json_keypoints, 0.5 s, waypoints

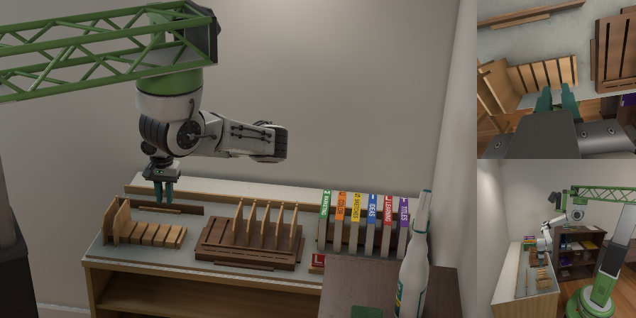R 444 403 148, 0 0 -100, 80 -60 0, 20. Base. Camera -151 -1291 1260, 39 79 -48, 89 -45 0
{"arm": {"points": [443.8, 403.4, 267.7, 427.9, 415.1, 147.6, 459.7, 390.9, 147.7]}, "base": [0.0, 0.0, 0.000]}

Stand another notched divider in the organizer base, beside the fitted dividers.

{"arm": {"points": [343.8, 466.1, 254.2, 327.7, 478.2, 134.2, 359.5, 454.0, 134.2]}}
